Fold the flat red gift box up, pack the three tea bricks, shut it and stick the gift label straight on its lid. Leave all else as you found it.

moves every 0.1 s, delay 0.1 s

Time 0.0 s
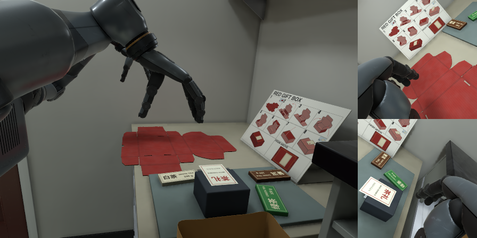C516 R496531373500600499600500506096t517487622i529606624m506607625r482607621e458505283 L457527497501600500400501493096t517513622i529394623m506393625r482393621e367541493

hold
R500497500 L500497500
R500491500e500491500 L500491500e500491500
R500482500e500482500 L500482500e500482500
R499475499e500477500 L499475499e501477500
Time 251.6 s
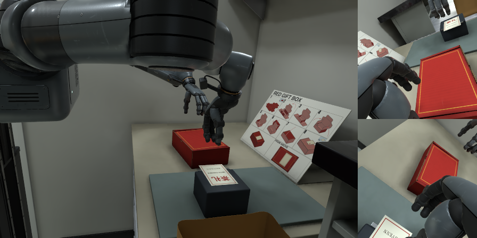C516 R529559410504597477480524595043t517517623i526576625m506577624r485577621e497492320 L520563510497598482440513579080t517501624i528405625m506405625r483405621e425500531

L509496490519520501500
L508496490518519501500
L505496494512512501500
hold
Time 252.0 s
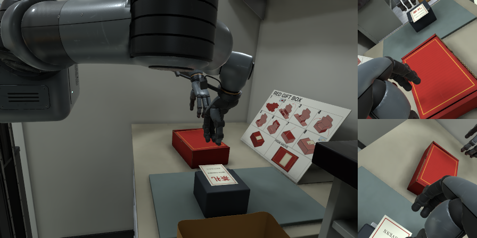C516 R529559410504597477480524595043t517517623i526576625m506577624r485577621e497492320 L524561507495599511466488593080t517501624i528405625m506405625r483405621e437494526

hold
hold
L500500500
hold
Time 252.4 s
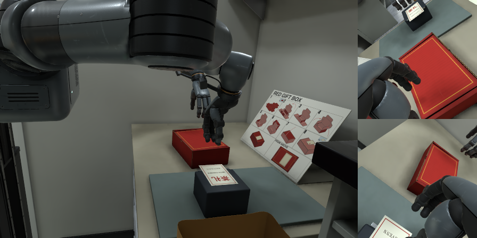C516 R529559410504597477480524595043t517517623i526576625m506577624r485577621e497492320 L524561508495599511466488593080t517501624i528405625m506405625r483405621e437494526

R500500499 L501500498
R499500498 L500500498
R499499499 L500500499
hold
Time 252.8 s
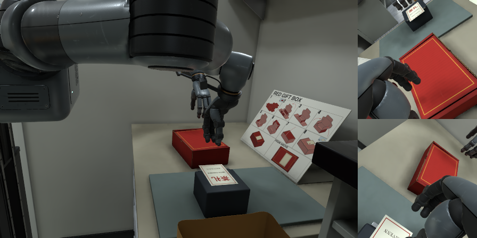C516 R529559410504597477480524595043t517517623i526576625m506577624r485577621e496492320 L524561507495599511466488593080t517501624i528405625m506405625r483405621e437494526

hold
hold
R497514507488500497500e511499522
R494528514476500494500e520503544
R493533518472500492500e521507556
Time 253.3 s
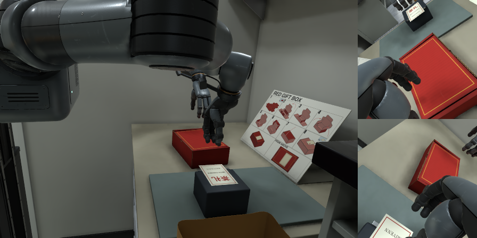C516 R528561410505595471481530593043t517517623i526576625m506577624r485577621e498492323 L524561507495599511466488593080t517501624i528405625m506405625r483405621e437494526

R493533517473500492500e516508557
R495529510479499494500
R498525501486499496500
R501518493493500498500
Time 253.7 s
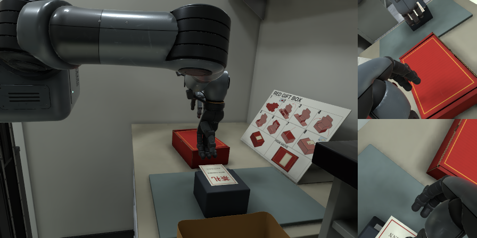C516 R527575416513575436484566574043t517517623i526576625m506577624r485577621e506496348 L524561508495599511466488593080t517501624i528405625m506405625r483405621e437494526

R502511489497500499500
R503505486499500499500 L500500498
R503503486 L500500500
R502501491
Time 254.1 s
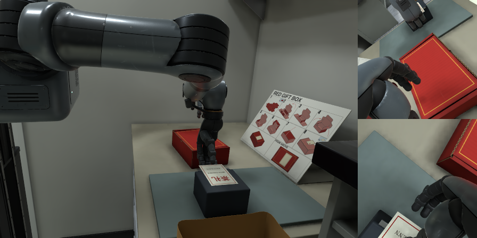C516 R527579411514572432485569571043t517517623i526576625m506577624r485577621e506497347 L524561507495599511466488593080t517501624i528405625m506405625r483405621e437494526

hold
hold
hold
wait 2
R499500501
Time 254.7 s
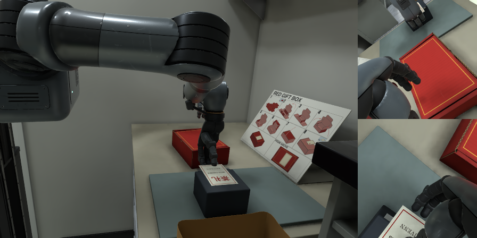C516 R528580409514572432485569571043t517517623i526576625m506577624r485577621e506497345 L524561507495599511466488593080t517501624i528405625m506405625r483405621e437494526

hold
hold
hold
Rt500505500i500495500m500496500r500495500
hold
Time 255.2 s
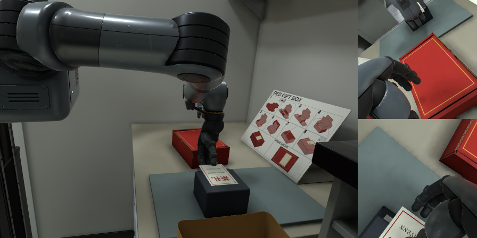C516 R528580409514572432485569571042t517518623i526575625m506576624r485576621e506497345 L524561507495599511466488593080t517501624i528405625m506405625r483405621e437494526

Ri500495500m500496500r500495500
Rt500503500i500495500m500496500r500494500
Rt500503500i500495500m500496500r500495500
Rt500503500i500495500m500496500r501494500
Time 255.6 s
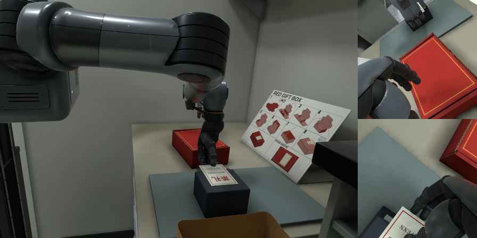C516 R528580409514572432485569571032t517522623i526569625m506571624r485569621e506497345 L524561507495599511466488593080t517501624i528405625m506405625r483405621e437494526

Rt500504500i500495500m500496500r501494500
Rt500504500i500495500m500496500r501494500
Rt500504500i500495500m500496500r501494500
Rt500504500i500495500m500496500r501494500
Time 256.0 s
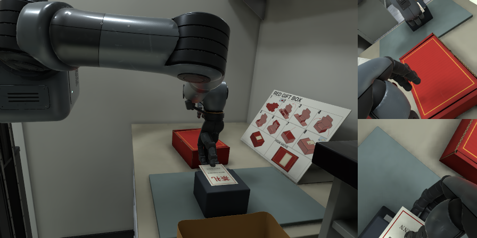C516 R528580409514572432485569571022t517527623i525563625m506566624r486562621e506497345 L524561507495599511466488593080t517501624i528405625m506405625r483405621e437494526

Rt500504500i500495500m500496500r501494500
Rt500504500i500495500m500496500r501494500
Rt500504500i499495500m500496500r501494500
Rt500504500i499494500m500496500
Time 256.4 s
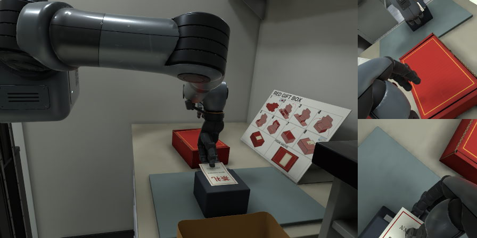C516 R528580409514572432485569571012t517531623i524558625m506561624r487555621e506497345 L524561507495599511466488593080t517501624i528405625m506405625r483405621e437494526

Rt500504500i499494500m500496500
Rt500505500m500496500
Rt500499500i500498499m500496500
Rm500496500
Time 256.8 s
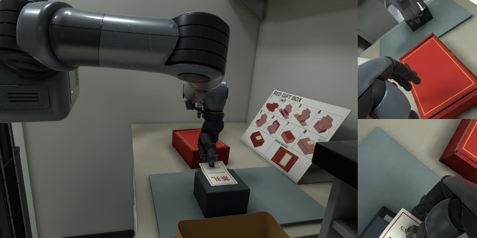C516 R528579410514572432485569570004t517534624i524553625m506556624r487552621e506497345 L524561507495599511466488593080t517501624i528405625m506405625r483405621e437494526

Rt500500499m500496500
Rt501508498i500496499m500500499r500496499
Rt502519494i499490496m500498498
Rt503528490i499485494m500496497
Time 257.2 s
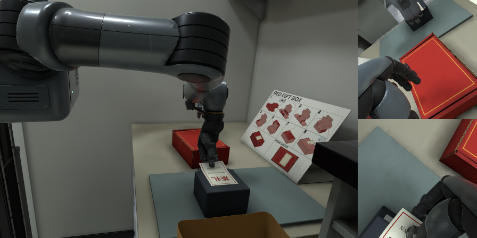C516 R528580409514572432485569571002t517534623i524552625m506553624r487550621e506497345 L524561507495599511466488593080t517501624i528405625m506405625r483405621e437494526

Rt503529488i499483492m500495497r500499500
Rm500496498
R500499501
R500495502
